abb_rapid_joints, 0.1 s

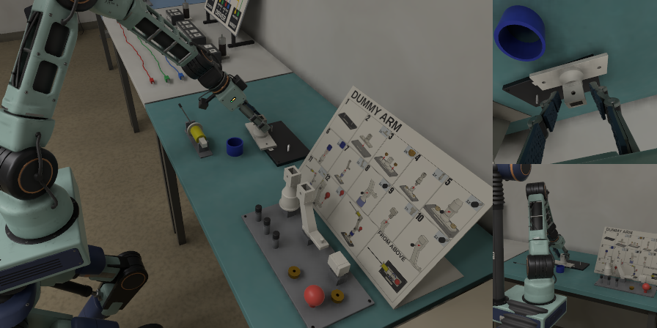R joints -37 32 -17 106 -51 13 78, 644 178 72, 63 -5 -77, 9 100 0, 56. Torso joints 217. Base. Camera 203 -707 716, 32 70 -64, 91 -41 0
MoveAbsJ [-37.2,32.1,-16.9,106.2,-51.3,12.5,78.0], vmax, fine, tool0;
g_MoveTo 56.0;
Set_torso [216.5];
Set_base [0.0,0.0,0.0];

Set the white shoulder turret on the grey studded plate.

MoveAbsJ [-37.6,32.3,-17.5,106.3,-51.5,12.1,78.4], vmax, fine, tool0;
Set_base [0.1,0.1,0.0];
